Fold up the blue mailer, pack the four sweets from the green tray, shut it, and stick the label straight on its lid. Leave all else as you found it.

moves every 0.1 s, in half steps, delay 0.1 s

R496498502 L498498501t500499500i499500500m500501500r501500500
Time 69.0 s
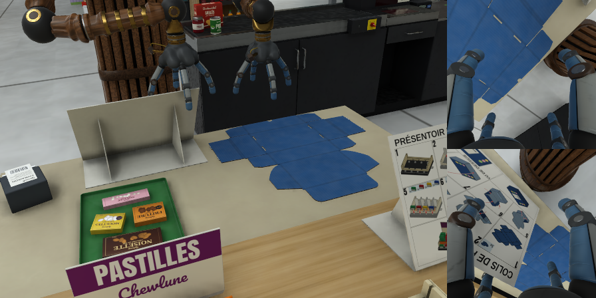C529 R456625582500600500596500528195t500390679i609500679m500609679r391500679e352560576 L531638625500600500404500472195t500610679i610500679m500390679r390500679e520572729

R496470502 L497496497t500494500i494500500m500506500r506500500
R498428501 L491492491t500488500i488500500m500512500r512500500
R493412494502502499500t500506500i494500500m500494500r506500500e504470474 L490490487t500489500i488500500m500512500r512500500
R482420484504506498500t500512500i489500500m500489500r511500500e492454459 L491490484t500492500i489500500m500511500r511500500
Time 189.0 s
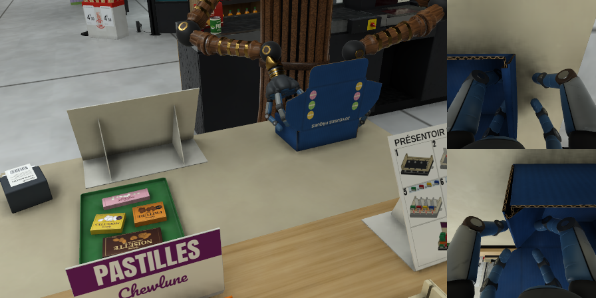C529 R554660586521577439585454472079t500451678i550500678m500549679r451500679e457599694 L612676613500600500544500590070t500545679i545500679m500456679r456500679e705575650

R479500497 L507520506
R478500495i498499500e488488497 L510518507
R479500492 L511518506i501500502m501499502
R481500493i497498499 L514518507
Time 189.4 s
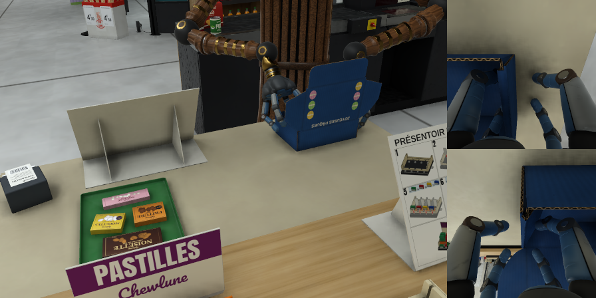C529 R550660585522576439585454472079t500451678i551501680m500549679r451500679e455598695 L612677613498600499544502590070t500545679i544500678m500455678r456500679e706575652

R481498493i496498499 L515518509
R481496493i495497499 L515518509
R481496493i493497499 L515520509i498503502m498501501
R480496494i491495498 L515520509m497503501
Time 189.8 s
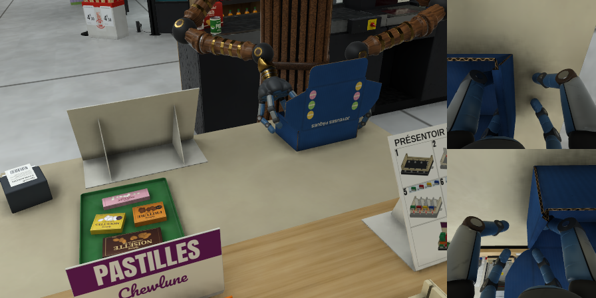C529 R546660583522577439584454472079t500451678i554502680m500549679r451500679e454597695 L614677614497600498544503590072t500545679i547497679m502453679r456500679e708575653

R482498495i489494497 L514520507i496506501m495504500
Ri486492496 Li495507501m494505500
Ri483492496 Li494508501m493506500
R492496497i482491496 Li493508500m493507499
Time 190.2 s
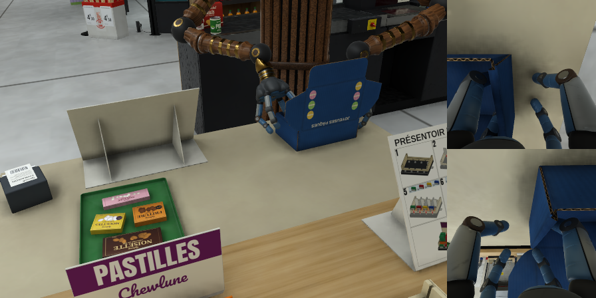C529 R544660583522576440584454472079t500451678i558505680m500549679r451500679e453596696 L614677614496600498544503590074t500545679i548495679m503451680r456500679e709575654

Ri481490495 Li493509500m493508499
R490498493499494503500i479489494 Li493510500m493508499
R487498491499486503500i478489494 L514520507i492511499m492508499
R484498490499484503500i477488494 L517520508i492512499m492509499
R482498489497484503500i476487493 Li492512499m492509498
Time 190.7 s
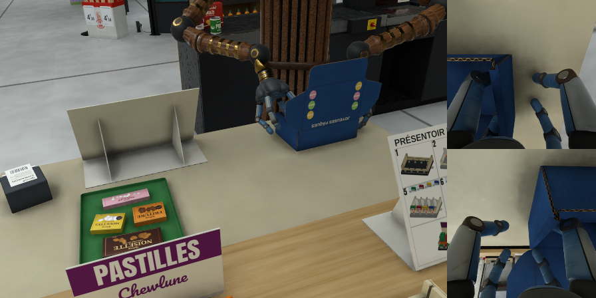C529 R545661582525577441585453476079t500451678i557505680m500549679r451500679e452594695 L614677614496600499544503590073t500545679i547496680m502452680r456500679e709575654

R481496487497484503500i475486493 L517520508i492513499m491510498
R481498487498486505500i473486492 L519520507i491514498
R479496488498490505500i472485492 Lm490511498
Ri470481491 Li490515498m490512497
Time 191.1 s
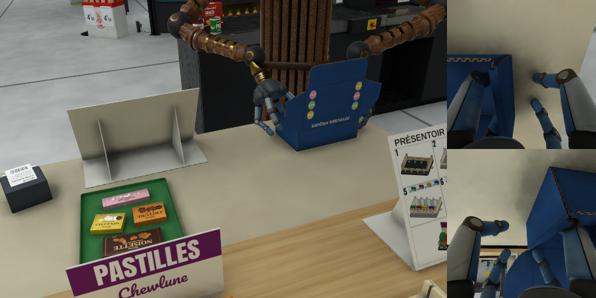C529 R545661581531576444587453485079t500451678i558508680m500549679r451500679e449590693 L614677614496600498544503590073t500545679i547496679m502452680r456500679e709575654

Ri469479490 Li490515498m489512497
Ri467478489 Li490516498m489512497
R479496492498500505500i466478488 Li489517497m489513497
R479496492498508505500i465477487
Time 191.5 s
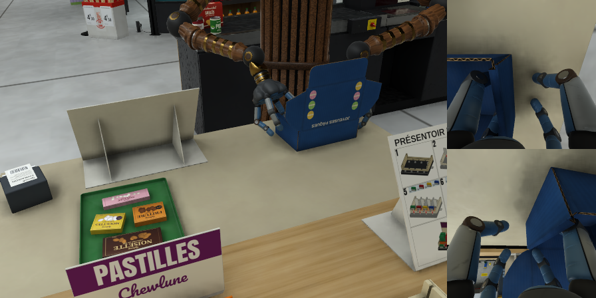C529 R545661581533576444587453486079t500451678i557507680m500549679r451500679e449589692 L614677614496600498544503590072t500545679i547497679m502453679r456500679e709575654

R477496493498514505500i464479487 Li489517497m488513496
R477500493i463479486 Li488517497m488513496
R476506491496502506500i462478485 Li488518497m487513496r499500500
R478510490i462478485 Lm487514496
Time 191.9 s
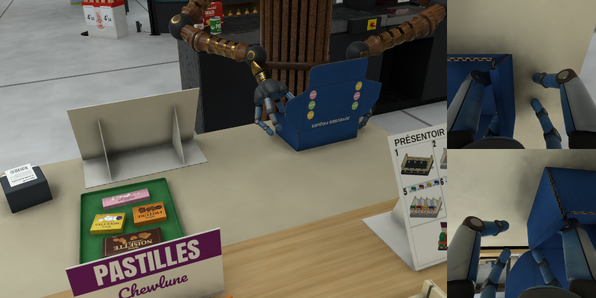C529 R545661582529576442586452480079t500451678i555506679m500549679r451500679e450592694 L614677614496600498543503590072t500545679i546498679m502454679r456500679e708575654

R478512490i462477485 Li488518496
R475514489497502508500i463476485 Li488519496
R474516487497504508500 Li487519496
R474516487495504509500i467475486 Li487519496m487515495r499501499
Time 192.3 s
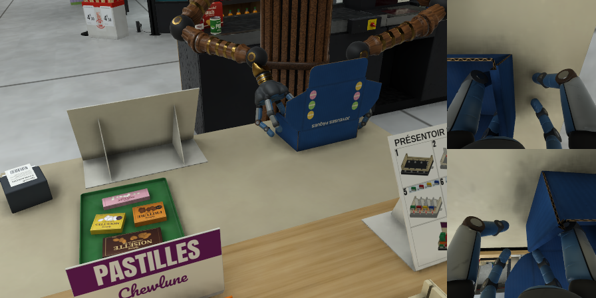C529 R545663583529577443585452478080t500451678i548506677m500550679r451500679e451594695 L614677614496600498543503590072t500545679i546498679m501454679r455500679e708575654

R474518486495504509500i469474487m500499500 Li487520496
R474520486495506509500 Lm486515495
R474520486i473473489 Lr500500501
R474518486493504510500i475472491 Li487520495m486515495
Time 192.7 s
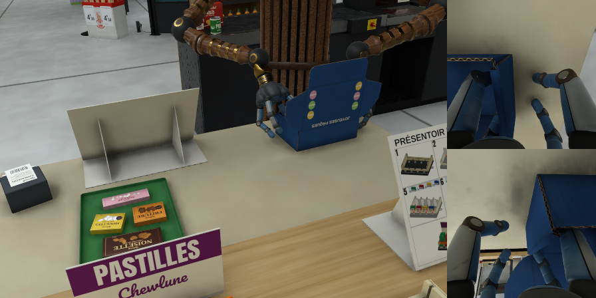C529 R546665583527577442584452476081t500451678i542506675m500551679r451500679e453596695 L614677614496600498543503590071t500545679i546498679m501454679r455501678e708575654

R471514485i478471492m499498500 Li486521495m486516495
Ri480470493e497494497 Lr501499500
Ri482469493 Li486521495
Ri483468494 Lm486516495
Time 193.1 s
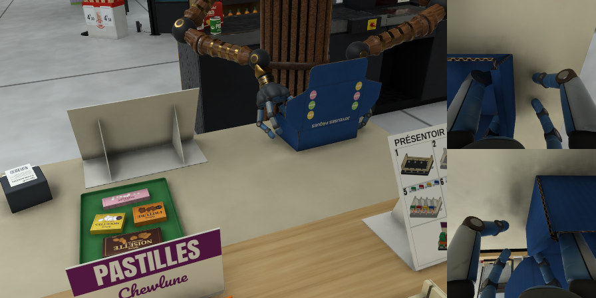C529 R546665583526577442584452475080t500451678i542506676m500550679r451500679e453597696 L614677614496600498543503590071t500545679i546499679m501454679r455501679e708575653

Ri484467494m499498499 Li486521495
Ri485466494
Ri485465493 Lm485516495
R474508486495500509500i485465493 Lr501499500
R473498484495494509500i486465493m497497499 Li485521495
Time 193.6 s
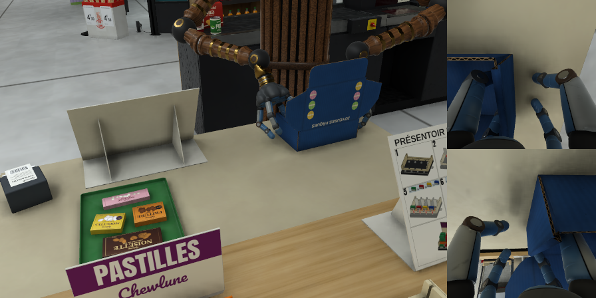C529 R546666583526577441584452475081t500451678i545506678m502551679r451500679e453597696 L614677613496600498543503590070t500545679i546500679m501455679r455500679e708575653

R472486482495486509500i487465493
R473480484496488506500m496497499
R472476486496492506500i482465491
R473480493497500508500m497497500 Lr499500500
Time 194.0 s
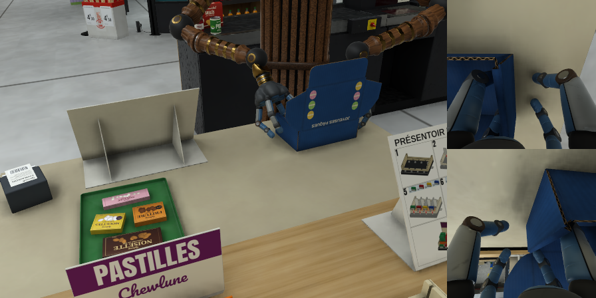C529 R546663581530576443586452481080t500451678i555502681m501550679r451500679e451592693 L613677613496600499543503590069t500545679i545500679m500456679r456499679e708575653

R471484494497508508500i472469488m500500501 Lm485514495r499501500
R470490496497512508500i466471486m501501501 Li487518495
R470494496498514510500i462474484m502502500 Lm486513495r499501500
Ri458476483 Li488517496
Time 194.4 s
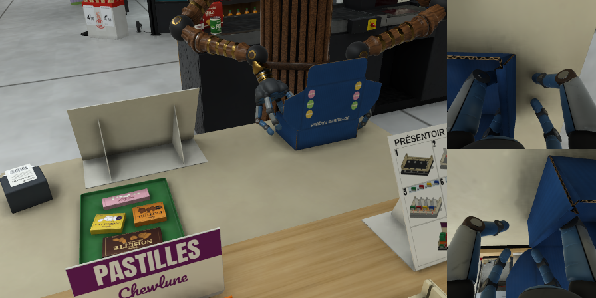C529 R545661581528576441584451477078t500451678i566496682m498548679r451500679e451594695 L614677614496600498543503590068t500544679i544502679m500456679r456500679e708575654

R474494492498500510500i456477482 Li488516496
R472494491i454479480 Lm486513495
Ri453480479 Li489516496m486512495
R470494492498498510500i452481478 Li489515496
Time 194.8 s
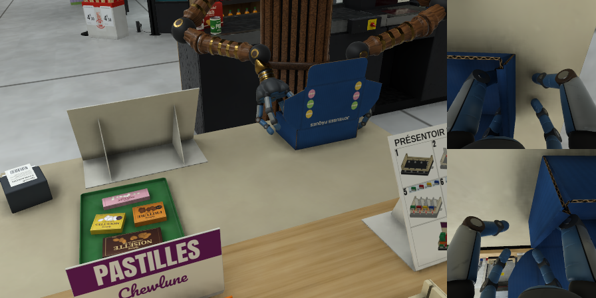C529 R545661582524576440583452471080t500451678i563495681m500550679r451500679e453596696 L614677614496600499544503590068t500544679i544502679m500456679r455500679e708575654

R466494493498510510500i451481478
R464496494498522510500i451482478 Lt500501500
R466500493498516510500i450483478 Li489514497m485512496
R467504491i449484477 Li490514497
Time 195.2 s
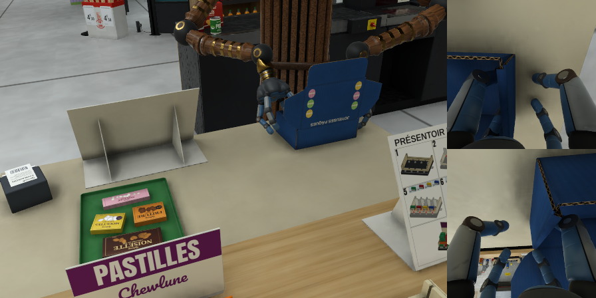C529 R544661583520577439580451466080t500451678i561495680m500550679r451500679e455600698 L614677614496600499544503590069t500544679i544502678m500456678r455500679e708575654

R469508490498500510500m499498500 L522518510
R468514488i450485478 Li490514497
R468516488499502512500i452486479m501495500 Li490514497
R468520488i453486479 Li491514497
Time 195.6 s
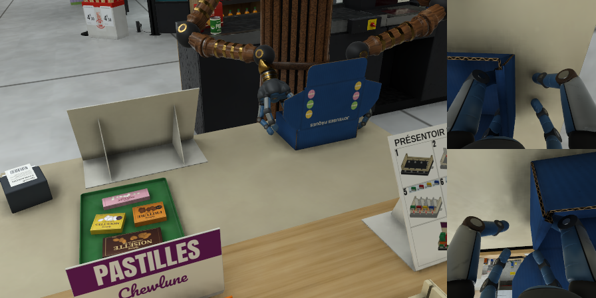C529 R545663584517576437578451462084t500451678i556496679m498554679r451500679e457602699 L614677614496600499544503590070t500545679i544501678m500455679r455500679e708575653

R470522487499504512500i454486480m503492500
R469524485500506513500i456487480m504490500
R468524484i457487481m506488500 Li491514498
Rm507486499
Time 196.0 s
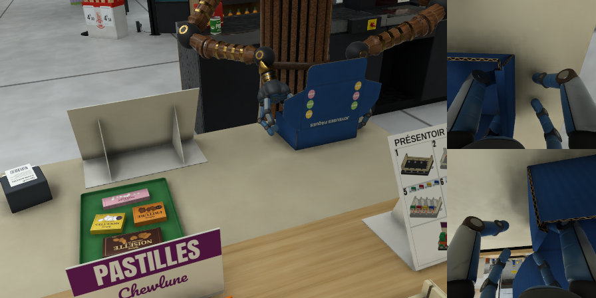C529 R545664585517575436577449460087t500451678i551497678m495557679r451500679e458605701 L614677614496600498544503590070t500545679i544501678m500455679r455500679e708575653

Ri460487482m507484498 Li492513498
Ri460487483m508482498
Rm509480497
R468520482m510479497
Ri461488484m511477497 Li493513498m486513496
Rm511476496
Ri461489485m512475495
R470522483m513473494
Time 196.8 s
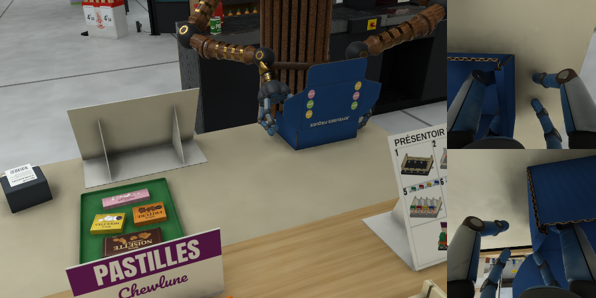C529 R545664585517575436577449461087t500451678i550498678m496557680r451500679e458605701 L614677614496600498544503590070t500545679i544501678m500455679r455500679e708575653

R473524484503506516500i461490485m514472494e507490477 L519518507i493513499
R474526486m514471493
R475528485504508514500i462491486m515470492 Li494512499
R476530487m516468492 L516518506
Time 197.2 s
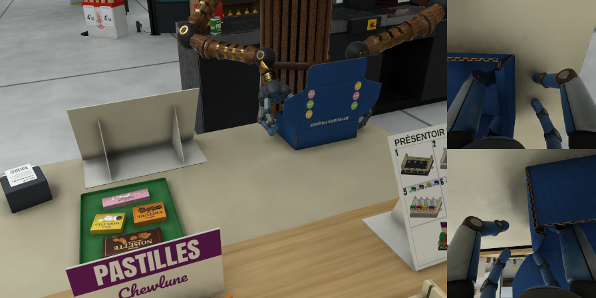C529 R545664585516574435576449460087t500451678i549497678m496557680r451500679e458605701 L614677614497600498544503590070t500545679i544501678m500455679r455500679e707576653

R477530488505506515500i463493487m516467491 Lm486514496
R479532488506508517500m517466490 L516518506i495512499
R479534488i465494488m518465490 L516518506
Rm518464489 Li496511500m487513497
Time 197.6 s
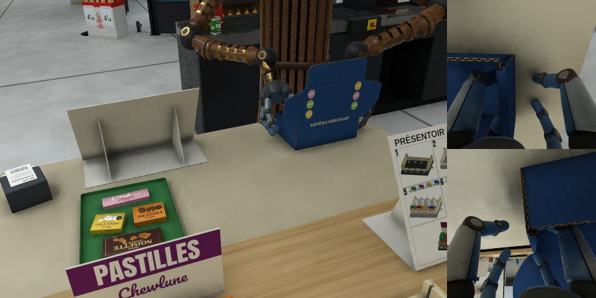C529 R546664585515574435575448458086t500451678i547496678m495557680r451500679e460606701 L613677614497600499544503590070t500545679i543501678m499455679r455500679e707576653

R476532487i468496488m519463489
Rm520462488 Li497510500
Ri469497488m520461487
Ri470498489m521460486
R477530488507504515500m522459485 Li498509500m488512496
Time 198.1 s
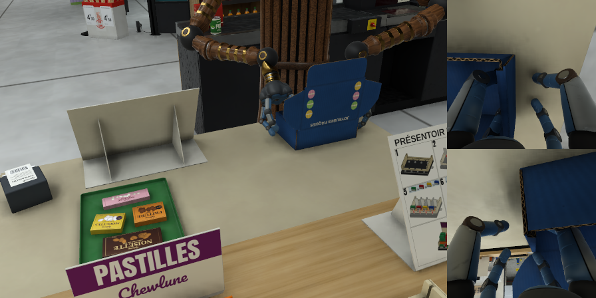C529 R546664585514574434575448458086t500451678i546495678m496556680r451500679e460607702 L613677614497600498544503590069t500545679i543501678m499456679r455500679e707576653

Ri471499490m522458485
Ri472500490m522457484
Ri472501490m522456483 Li499509500
R483530492i473501490m522456483 L509518505503500492500i499508500m488511496
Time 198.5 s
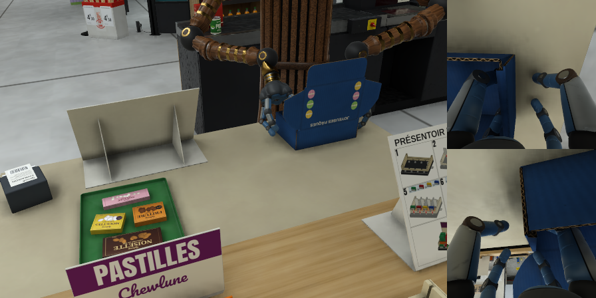C529 R546664585514573433574448458085t500451678i546497678m498556680r451500679e460607702 L613677614497600498544503590069t500545679i543501678m499456679r455500679e707576653

R489528494 L502518505503502492500m488511497
R495526498i475499491m522457483 L498518505i500507501m489510497
R496524502i477499491m522458483 L495518504504502494500i502506502m491509498
R496508502i482498493m516464484 Li504504502m493507498
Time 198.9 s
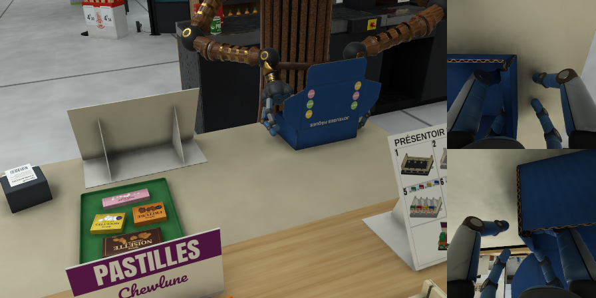C529 R547666585512574434575449457062t500451678i536503675m516532673r450500679e461608702 L612677613498600499546502589066t500545679i540504677m495459677r455500679e706576652

R496474500t500502500i496495500m491497502r503500500 Lt500499500i506503503m494505499r500499500
R498460505506498508500t500504500i505496503m480517511r505500500 Li508502503m495503500
R501454511510496507500i507498503m478522512r505500500 L504514509i509502504m495502501
R504452514519492507500t500504501i507499503m483517508r505500500e487450453 L501502506i510501504m496501501
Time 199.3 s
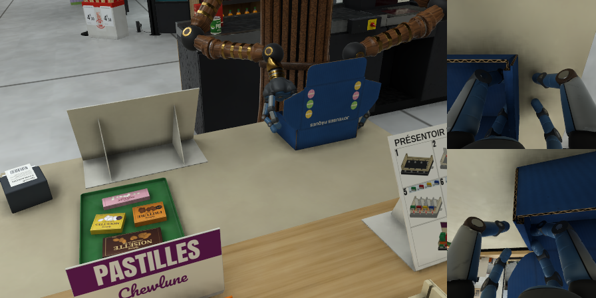C529 R548662586509577437577454456052t500452678i536501676m517524671r453500679e462606698 L612677613498600499546501589065t500545679i539505677m494461677r455501679e705576651

R507454516528486505500t500506501r507500500 L495486504t500498500i507497503m503499501r502499500
R507460516533486505500t500511500m498504501r512500500 L494468501i499495500m506502500r503500499
R505468515535486504500t500504500i498500500m499498500r502500500 L494454501499500498500t500490496i482495493m507513495r515500495e496474482
R500476513537488503500t500508496i483500495m500483495r512500495 L496442502t500482493i470497488m504525490r526500490
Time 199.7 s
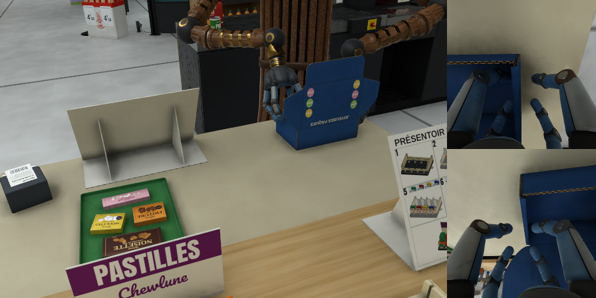C529 R549653589511589455583467455059t500462679i543500679m500541679r463500679e459595687 L611672613500600500546500589062t500543679i542502679m497461678r457500678e705574650

R495484509538492502500t500502500i497500500m500498500r503500500 L497436503t500500501i502499501m502496502r498500502
R494488505538492502500t500504501i496500501m500497501r503500501 L499434503500500500500m501487505r490500505
R494490505538492502500t500501502i499500502m500501502r500500502 L500436504499500503500t500507504i510500506m500491506r491500506
R494490505537494503500t500503501 L503438503496500511500t500498501i500500502m500501502r501500502e529474515
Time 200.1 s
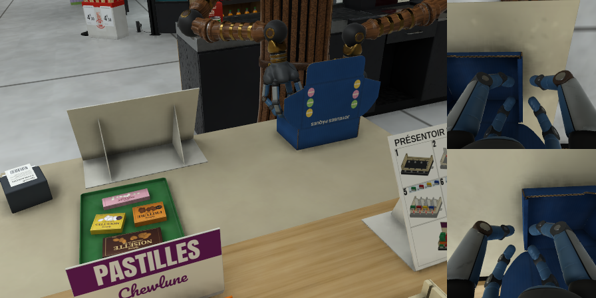C529 R547650592511598483587482454048t500466679i536500679m500534679r467500679e463585676 L611658613499600499546501589056t500539678i537500678m500464678r462500678e707567648

R494490505534494502500t500512495i483500493m500483493r517500493 L504444505495500518500
R496492506522496499500t500501500i499500500m500499500r501500500 L503464503497500512500t500496500i496500500m500504500r505500500
Ri502500501 Lt500496500i497500500m500502500
Lt500494498i491500497m500510496r510500496
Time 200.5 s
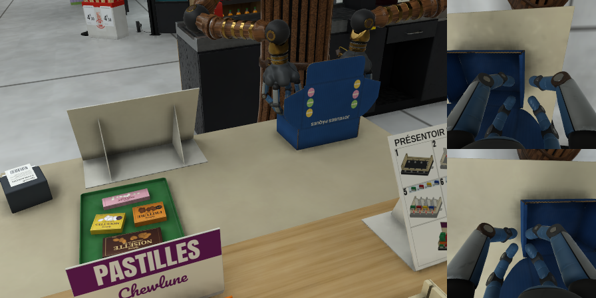C529 R547649593511599503588492454035t500472678i527500677m500526677r474500677e469579669 L611648613490599497546508589048t500535679i533500679m500468679r466500679e714563653

Lt500499500i499500500m500501500r502500500
L499500503t500496498i494500497m500507497r507500497
Lt500491496i486500494m500513494r514500494
L502500504t500500501i503500501m500496501r497500501
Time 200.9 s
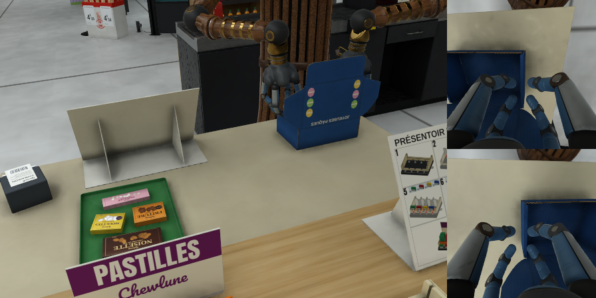C529 R546649593511599503588492454043t500468679i531500679m500531679r469500679e469579669 L611649613491599497546507589040t500531678i529500677m500472678r471500678e714563653

hold
L499500503t500506503
Li504500502
hold
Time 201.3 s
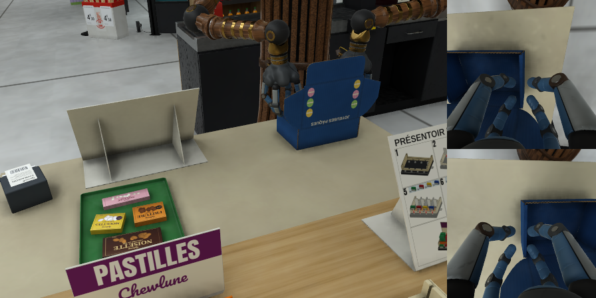C529 R547649593511599503588492454043t500468679i531500679m500531679r469500679e469579669 L611649614490599497546507589043t500532679i531500678m500469678r469500678e714563653

hold
R477470488503500492500t500502500i499500500m500499500r501500500 L530470508496500511500i499500500r501500500
R455440474505498482500t500507497i492500497m500492497r508500497e476476500 L558442511493500519500t500493497i490500496m500509496r510500496
R451424470507498477500t500502499i498500500m500498500r502500500e475470498 L568430509492500521500t500498500i498500500m500501500r502500500
R459426468507500477500t500504498i494500498m500494498r506500498e488472492 L561432503493500523500t500496498i493500497m500506497r506500497
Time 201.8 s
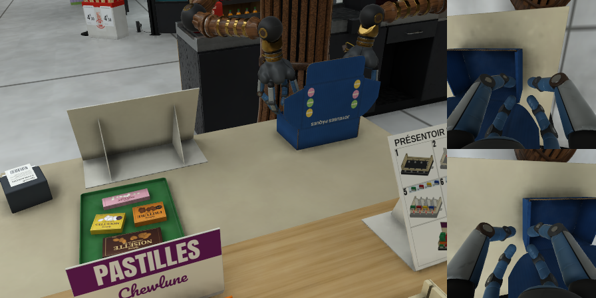C529 R543645591515599505588489454042t500470679i531500678m500531679r469500679e466577669 L616645614486599495545511588043t500532679i531500679m500469678r469500679e723561663

R470428459507500477500t500509496i488500494m500487494r512500494e503470483 L551430488493498523500t500488495i482500491m500517492r517500492
R483430453509500476500t500500501i499500499m500498499r501500499e517468475 L543428474495500522500t500501501i500500501m500499501r499500501
R496438449507500477500t500503499i494500498m500494498r506500498e530466464 L535434460495500522500t500496499i493500498m500506498r507500498
R509448443506500480500t500493503i509500505m500509505r491500505 L528444445493500523500t500507504i512500506m500490506r489500506
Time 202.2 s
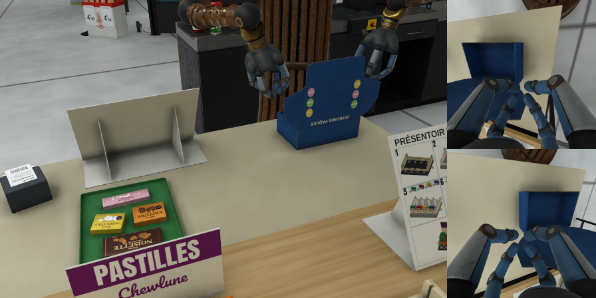C529 R537628583532594510585476454023t500478675i521500674m500520674r480500674e465570666 L628629613469595489542524588021t500522675i517500673m500481673r482500673e736556682

R522470437505500482500 L522466433494500520500m500493504
R530490436502502486500 L515488427496500515500
R528514461501502493500 L498512448496498511500r496500501e484522479
R521528493499504498500 L484528479497496503500
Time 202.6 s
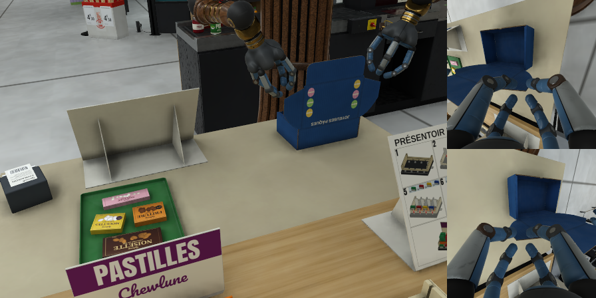C529 R541619567547587515580465452036t500472678i528500679m500528679r472500679e478563657 L634619597454588486538534586036t500528679i527500678m500472679r473500679e736559685

R517536512498506501500 L476534500497494499500
R516536515498506501500 L475532503497494499500
R519536513498506501500 L476534500500494500500
R520536511498506501500t500502500i498500500m500498500r502500500 L479536497500494500500t500498500i498500500m500502500r502500500
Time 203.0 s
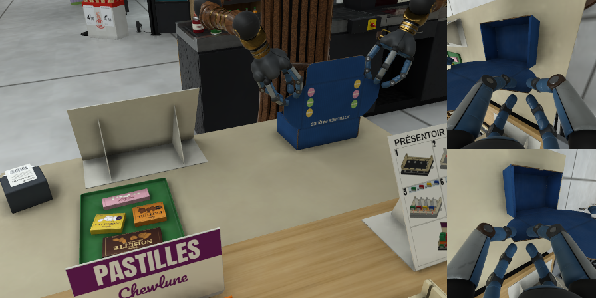C529 R546626566548586514579465449038t500471679i529500679m500528679r472500679e481567657 L630626594453587483534535587037t500528679i528500679m500472679r471500679e734563683

R512522508500516500500t500504500i495500500m500495500r505500500e491520515 L487524500500484500500t500497499i497500499m500504499r503500499
R502506508499530498500t500504500e469524523 L495506502499470498500t500488494i482500491m500518491r518500491
R494496511499536498500t500502499i496500498m500495498r504500498e461528531 L495496509497464499500t500497500i497500500m500503500r503500500
R496496515500538500500t500509496i486500493m500485493r514500493e466528531 L493496514498462501500t500493497i490500495m500510495r510500495
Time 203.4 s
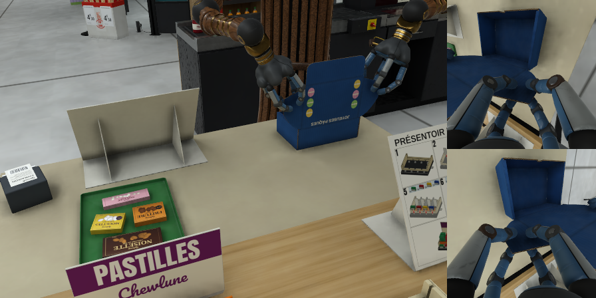C529 R549631567549587509573465442032t500474679i526500679m500526679r474500679e477572661 L627632593455587479525535590032t500526678i526500678m500474678r474500678e732568683

R499498516500538500500t500501500i498500499m500497499r502500499 L491498515500462500500t500487492i480500488m500519488r520500488
R499500516499536498500t500505498i492500497m500492497r508500497 L491498515500462500500t500481488i472499481m500527481r528501481
R497500517499536498500t500508496i487500493m500489494r514499493 L491498515499464498500t500490494i481498488m500516490r519502488
R498500519500536500500t500497502i505501503m500507503r495498503 L490498516499464498500t500498499i489496493m500507496r509501494
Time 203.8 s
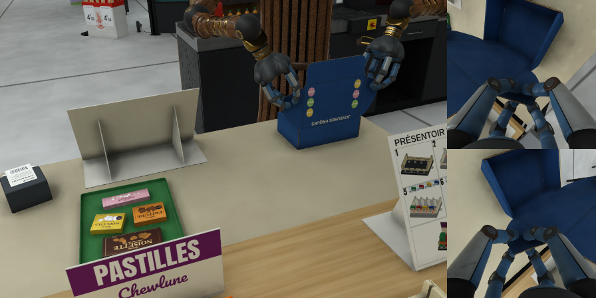C529 R549631570549587495553465423018t500479677i519499676m500517676r481501676e469579669 L626631595462587467499535594003t500513672i514503672m500490671r487499672e731575687

R498498521500536500500i509502504r491497504 L487498515500462500500t500502501i495495497m500501499r503501498e477536493
R501498522500536500500t500493504i511504506m500514506r489497505 L485498516500462500500t500502501i496495497m500501499
R505498520500536500500i508504504m500506502r492496503e489522525 L484498514499462498500t500500501i494495497m500503499r506502497
R506500519500538500500m500501500e492520521 L483500512499462498500t500498500i492495497m500505498r508503497
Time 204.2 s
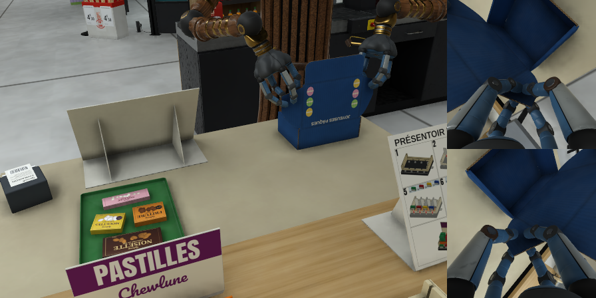C529 R549631573545587479527464411026t500477679i524498679m500523678r476503679e464586677 L624631597474587457469535589006t500514672i513505672m500489671r486497673e727583688

R504500518499538498500i503504501m500499500r499495500 L483500512499464498500t500497499i491495496m500507497r509504495
R503500512499524498500r500494500 L486500508499476498500t500497499i492495496m500506497r508504496
R501500506i501504500r502494499 Lt500510506i511496506m500485508r488504507
Ri499504499r503495499 Lm499482509r486504508
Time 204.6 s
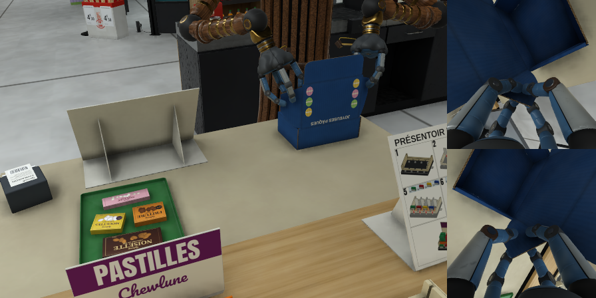C529 R549631576539586469505464407028t500476679i527499681m500524679r472502681e462591681 L622631599485586452450535579004t500513673i513504673m500489672r486497673e720591685

Rr503495499 Li511496505r485505507
R499498503i498505499r504495499 L499498503i507497503m500496502r491505503
Ri497505499r504496499 Lm500502499
Ri496505498r505496498 Lr498503500
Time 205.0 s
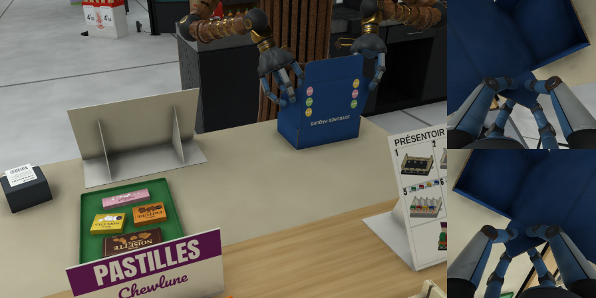C529 R550631576539586468504464407028t500476679i528499680m500524679r473500680e462591681 L622631599487586452449536578031t500523679i524501679m500473680r471500681e719591684

Ri495505498r505496498 Li502498501r501503500
R500498504500506500500i494505498r505496498 L495498504500494500500i501498501r502503499
R499498507502514499500r506496498 L490498507500486500500i500498500r504503499
R501498511502522499500i493504497r506496497 L485498507500478500500r504502498
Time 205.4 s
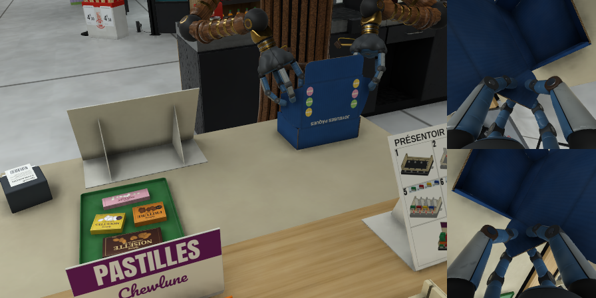C529 R550631576538587468503464407028t500476679i527500680m500524679r474500680e462591682 L622631599488586451447536577028t500524679i526500680m500476679r470500681e719592684

R507498515499532498500r506497497 L483498506500470500500i499498499r505502498
R509500516499538498500i494504497r506497497 L481498506500464500500i498498499r506502498e448534464
R509498516500538500500i495503497 L481498506500462500500r506502497e443532462
R511498515500538500500 L483498506500460500500i497498499r507502497e440534464
